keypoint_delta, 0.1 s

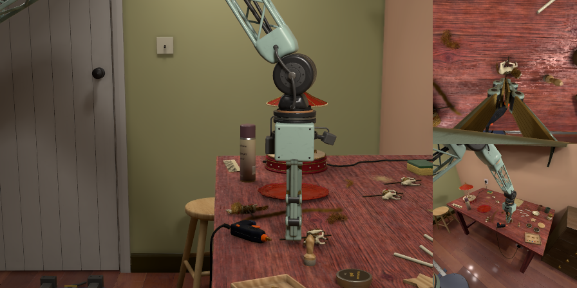R 165 428 1333, 0 100 0, -12 0 -99, 1. Camera 457, 0 17 98, 100 1 0

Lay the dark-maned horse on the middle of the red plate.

R501476505499500495500500504
